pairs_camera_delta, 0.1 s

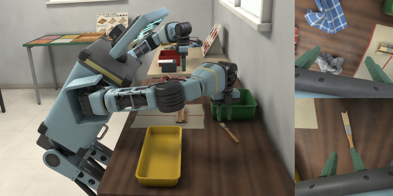R 327 83 1329, 5 93 36, 99 -9 9, 32. L 205 -178 1751, 6 93 35, -12 36 -93, 110. Base. Camera 645, -6 -93 -35

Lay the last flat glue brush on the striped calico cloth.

R: position x=+19 y=+6 z=-5 rotation rx=-0.2 ry=-0.7 rz=-0.7 | L: position x=+0 y=+0 z=+0 | base forward=+0 left=+0 turn_left=+0.0
